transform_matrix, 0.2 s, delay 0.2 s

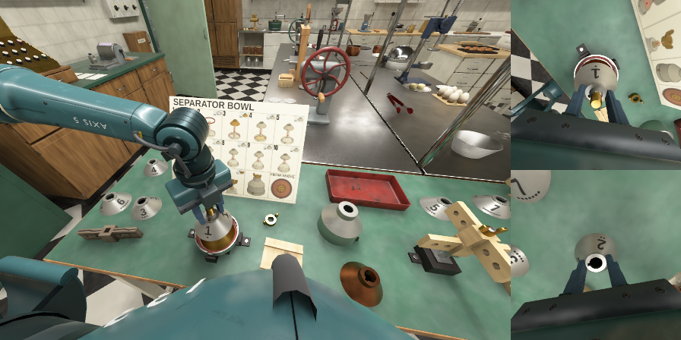R 372 -644 924, 0 0 -100, -61 -79 0, 36. L 314 148 1006, -1 -1 -100, 73 -68 0, 37. Base. Camera 110 13 1356, 71 11 -69, 15 -99 0
right matrix: 0.789 -0.614 0.000 0.372 -0.614 -0.789 0.002 -0.644 -0.001 -0.001 -1.000 0.924; gripper: 0.036
left matrix: 0.681 0.733 -0.007 0.314 0.732 -0.681 -0.013 0.148 -0.015 0.004 -1.000 1.006; gripper: 0.037
base: 0.000 0.000 0.000

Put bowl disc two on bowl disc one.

right matrix: 0.789 -0.614 -0.001 0.372 -0.614 -0.789 0.001 -0.644 -0.002 0.000 -1.000 0.947; gripper: 0.026
left matrix: 0.681 0.732 -0.007 0.315 0.732 -0.681 -0.011 0.147 -0.013 0.002 -1.000 0.964; gripper: 0.027
